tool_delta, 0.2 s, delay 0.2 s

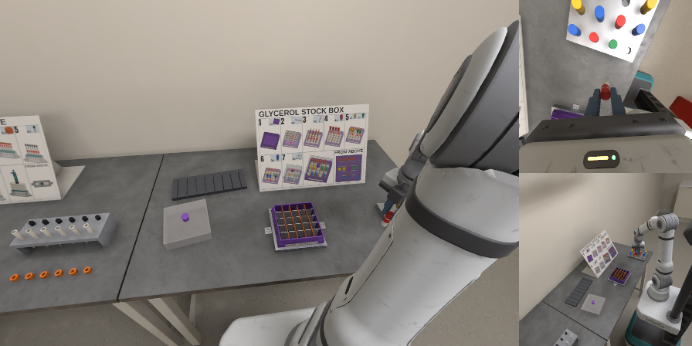R 364 505 377, 0 100 -1, 48 -1 -88, 18. Base. Camera 1439, 0 68 73, 100 0 0

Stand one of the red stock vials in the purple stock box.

R426428500500500513496
